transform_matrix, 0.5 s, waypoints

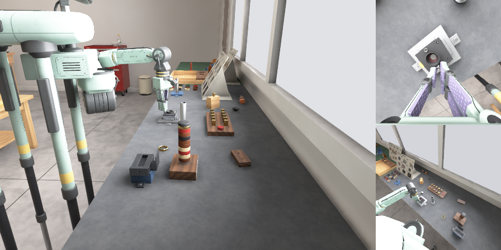R 491 189 64, 0 0 -100, -76 -64 -1, 8. Base. Camera 377 -977 417, 18 92 -36, 98 -20 0
matrix: 0.644 -0.765 0.004 0.491 -0.765 -0.644 0.005 0.189 -0.001 -0.006 -1.000 0.064; gripper: 0.008
base: 0.000 0.000 0.000

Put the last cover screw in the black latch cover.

matrix: 0.644 -0.765 -0.006 0.492 -0.765 -0.644 -0.002 0.190 -0.003 0.006 -1.000 0.062; gripper: 0.006
